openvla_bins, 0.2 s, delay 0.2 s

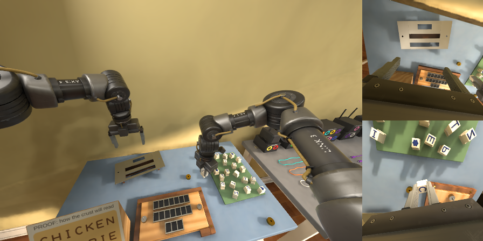R 117 266 622, 2 83 56, 55 46 -70, 21. L -240 107 568, 0 84 54, 98 -10 16, 110. Base. Camera 658, 0 -84 -54

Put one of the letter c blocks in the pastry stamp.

102 145 107 131 150 142 0 128 128 128 128 128 128 255 128 128 128
